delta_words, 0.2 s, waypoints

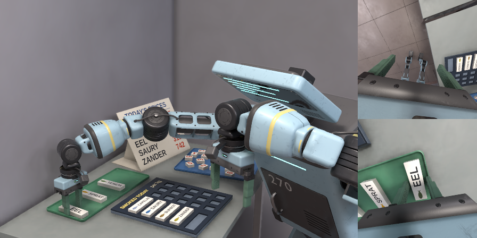R -360 717 1343, 0 100 -1, -54 -1 -84, 45. L 134 492 1005, 0 100 0, -57 0 82, 110. Base. Camera 741, 0 28 96, 100 0 0

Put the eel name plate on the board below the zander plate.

R right 0 close 18 L right 0 B500500500
